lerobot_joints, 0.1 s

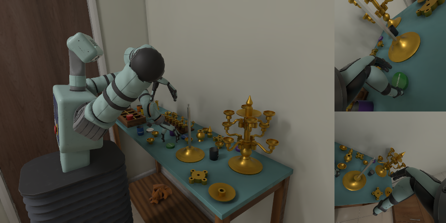R joints -35 139 87 130 145 -125 155, 360 -197 334, 0 0 -100, 82 -57 1, 81, tips 13 -10 103, 18 89 104, 3 90 105. L joints 106 33 -106 108 60 -54 101, 465 -50 42, -1 0 -100, -80 60 1, 59, tips 12 -3 104, 18 -76 105, 3 -75 105. Torso joints 205. Base. Camera -51 -950 580, 46 82 -33, 86 -51 -6
{"right_j1.pos": -34.7, "right_j2.pos": 138.8, "right_j3.pos": 87.3, "right_j4.pos": 129.5, "right_j5.pos": 144.9, "right_j6.pos": -124.7, "right_j7.pos": 155.3, "right_grip.pos": 100, "right_thumb_x.pos": 12.6, "right_thumb_y.pos": -10.3, "right_thumb_z.pos": 103.3, "right_index_x.pos": 17.8, "right_index_y.pos": 89.0, "right_index_z.pos": 104.3, "right_middle_x.pos": 3.4, "right_middle_y.pos": 89.6, "right_middle_z.pos": 105.3, "left_j1.pos": 105.8, "left_j2.pos": 32.6, "left_j3.pos": -105.7, "left_j4.pos": 107.7, "left_j5.pos": 59.7, "left_j6.pos": -53.8, "left_j7.pos": 100.8, "left_grip.pos": 74, "left_thumb_x.pos": 12.4, "left_thumb_y.pos": -3.5, "left_thumb_z.pos": 104.4, "left_index_x.pos": 17.7, "left_index_y.pos": -75.6, "left_index_z.pos": 105.3, "left_middle_x.pos": 3.0, "left_middle_y.pos": -75.3, "left_middle_z.pos": 105.0, "t1.pos": 204.9, "forward.pos": 0.0, "left.pos": 0.0, "turn_left.pos": 0.0}

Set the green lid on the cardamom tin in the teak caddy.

{"right_j1.pos": -34.7, "right_j2.pos": 138.7, "right_j3.pos": 87.4, "right_j4.pos": 129.5, "right_j5.pos": 144.8, "right_j6.pos": -124.7, "right_j7.pos": 155.2, "right_grip.pos": 100, "right_thumb_x.pos": 12.6, "right_thumb_y.pos": -10.3, "right_thumb_z.pos": 103.3, "right_index_x.pos": 17.8, "right_index_y.pos": 89.0, "right_index_z.pos": 104.3, "right_middle_x.pos": 3.4, "right_middle_y.pos": 89.6, "right_middle_z.pos": 105.3, "left_j1.pos": 105.4, "left_j2.pos": 32.6, "left_j3.pos": -105.6, "left_j4.pos": 107.5, "left_j5.pos": 59.0, "left_j6.pos": -53.8, "left_j7.pos": 101.1, "left_grip.pos": 74, "left_thumb_x.pos": 12.5, "left_thumb_y.pos": -3.6, "left_thumb_z.pos": 104.4, "left_index_x.pos": 17.7, "left_index_y.pos": -75.8, "left_index_z.pos": 105.3, "left_middle_x.pos": 3.1, "left_middle_y.pos": -75.5, "left_middle_z.pos": 105.0, "t1.pos": 204.9, "forward.pos": 0.0, "left.pos": 0.0, "turn_left.pos": 0.0}
